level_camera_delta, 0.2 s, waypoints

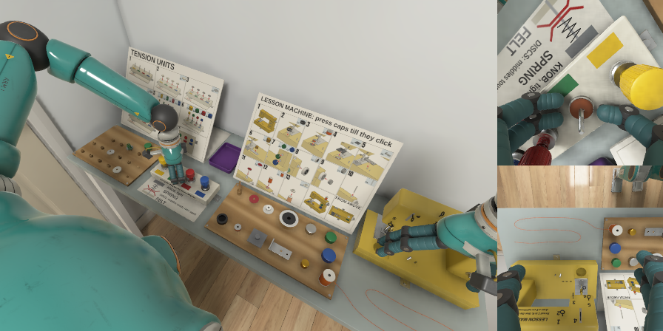R 339 410 141, 0 100 0, -90 0 44, 126, tips 0 -75 146, 12 74 147, -12 74 147. L -201 635 502, 0 100 0, -27 0 96, 34, tips 0 26 129, 12 -25 130, -12 -25 130. Base. Camera 656, 4 75 66, 100 -6 0

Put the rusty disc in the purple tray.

R500500500500500500500 L499500500500500500501t500500500i500500500m500500500 B500500500
